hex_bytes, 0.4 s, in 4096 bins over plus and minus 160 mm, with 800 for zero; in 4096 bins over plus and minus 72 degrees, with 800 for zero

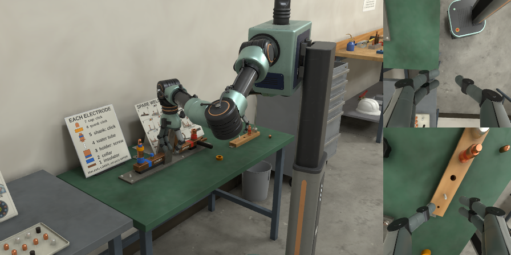R 268 857 2169, 14 99 -3, 97 -15 -19, 43, tips 0 -31 145, 12 30 146, -12 29 146. L -78 625 1399, 2 100 1, 76 -1 -65, 29, tips 0 24 145, 12 -22 146, -12 -22 146. Base. Camera 940, 0 36 93, 100 1 0

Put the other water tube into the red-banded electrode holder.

8007FF83D800800800ACD8008328008007CF8008007D18007FB7FC803800800800C4B800800800800800800800800800800800800
